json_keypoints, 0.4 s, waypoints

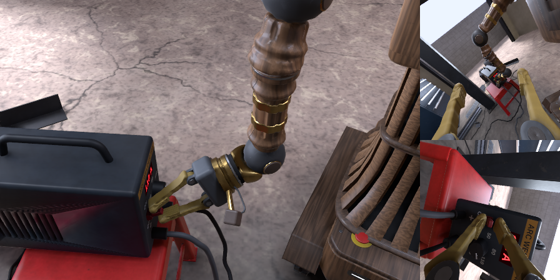R 495 -414 414, 67 -62 -41, 19 -39 90, 17. L 361 74 718, 0 -100 -7, -91 3 -41, 100. Camera 818 -117 1000, -62 -37 -69, -51 86 -1
{"right": {"points": [414.2, -339.6, 463.5, 491.2, -406.8, 397.9, 498.0, -421.2, 430.9]}, "left": {"points": [361.5, 194.1, 726.3, 306.3, 76.3, 693.6, 415.8, 72.5, 742.5]}}

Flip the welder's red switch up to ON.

{"right": {"points": [404.8, -330.8, 470.8, 479.6, -393.4, 394.6, 490.9, -417.1, 449.3]}, "left": {"points": [361.5, 194.1, 726.2, 306.3, 76.3, 693.5, 415.7, 72.4, 742.5]}}
